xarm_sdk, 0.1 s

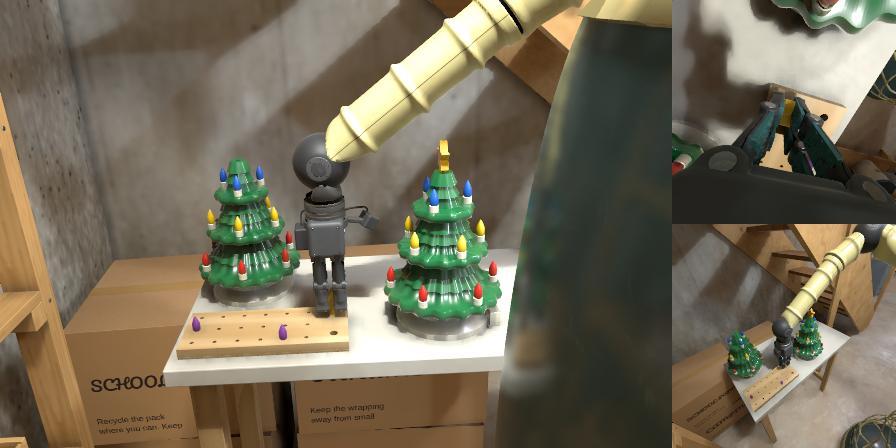R 755 -45 49, 0 0 -100, -91 41 0, 11. Base. Camera -21 276 504, 85 -37 -36, -42 -91 -6
arm.set_servo_cartesian([754.9, -45.5, 49.1, -179.8, 0.0, -114.3])
arm.set_gripper_position(86)
base.move(0.0, 0.0, 0.0)

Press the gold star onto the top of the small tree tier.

arm.set_servo_cartesian([756.8, -44.5, 72.7, -179.8, 0.0, -114.3])
arm.set_gripper_position(0)
